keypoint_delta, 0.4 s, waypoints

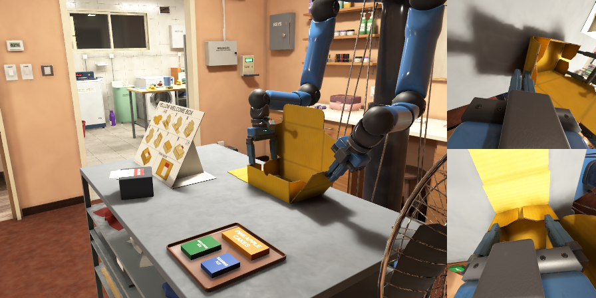R 141 393 1287, 7 99 -12, 85 1 52, 93. L 317 365 1006, -35 82 45, -44 -57 69, 8. Base. Camera 1316, -1 26 96, 100 3 0

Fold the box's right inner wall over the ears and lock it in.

R500509500498501499506499504 L459485548487476543544538453 B500500500
